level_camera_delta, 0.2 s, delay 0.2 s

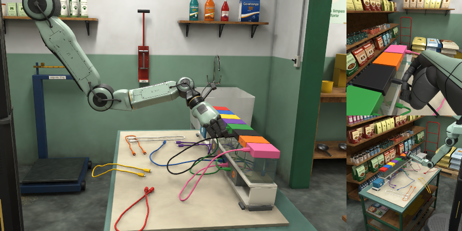R 211 396 1263, 57 82 -1, 7 -7 -99, 0, tips 19 47 130, 24 65 133, 9 54 76, -13 51 68. Base. Camera 595, 0 24 97, 100 -2 0

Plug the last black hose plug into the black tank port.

R493501500500499499500t508529478i507471476m500500501r500500500 B500500500
